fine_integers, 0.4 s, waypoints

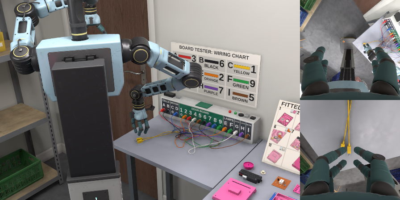R 254 -225 69, 0 0 -100, -91 -41 0, 17, tips 18 -16 131, 19 17 131, -19 16 131, -19 -17 131. L 410 -32 530, 0 0 -100, 0 -100 0, 112, tips 19 66 131, 19 -66 131, -19 -66 131, -19 66 131. Base. Camera -1314 -152 936, 91 -8 -40, -11 -99 -5
25425,-22479,6880,-26399,16981,6,1684,1842,-1621,13073,1857,1683,13118,-1857,1649,13109,-1857,-1654,13101,41045,-3156,53024,-31395,-5,31,11170,1856,6610,13104,1857,-6607,13105,-1857,-6608,13104,-1857,6613,13102,0,0,0

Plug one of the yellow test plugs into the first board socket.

25293,-22761,1621,-25133,18807,-72,1703,1842,-1625,13120,1857,1674,13168,-1857,1618,13099,-1857,-1693,13170,41051,-3141,53022,-31395,-7,33,11170,1856,6610,13104,1857,-6607,13105,-1857,-6608,13104,-1857,6613,13102,-2,2,0
